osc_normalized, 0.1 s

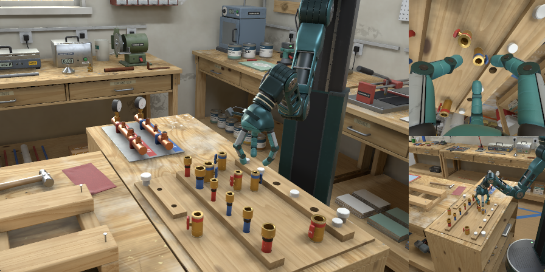R 529 -8 116, 0 0 -100, -83 55 0, 53, tips 0 -35 153, 30 17 152, -30 17 153. Base. Camera 1513 369 594, -81 -45 -37, -49 87 3

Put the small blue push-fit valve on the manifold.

[-0.001, 0.010, -0.001, 0.002, 0.006, 0.004, 0.28, 0.000, 0.000, 0.000, 0.000, 0.000, 0.000, 0.000, 0.000, 0.000, 0.000, 0.000, 0.000]
